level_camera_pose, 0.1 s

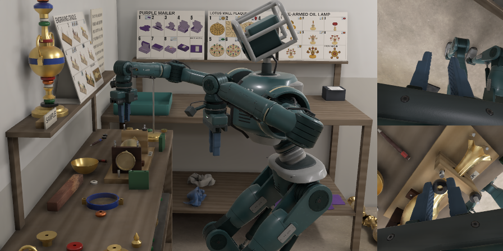R -258 499 1998, 0 100 0, 64 0 77, 21. L 84 468 1483, 1 100 0, -23 0 97, 26. Base. Camera 1420, 0 25 97, 100 -1 0
R436625749500600500564500577021 L521617621501600500477500597026 B500500500

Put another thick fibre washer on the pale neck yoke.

R435627751500600500564500577000
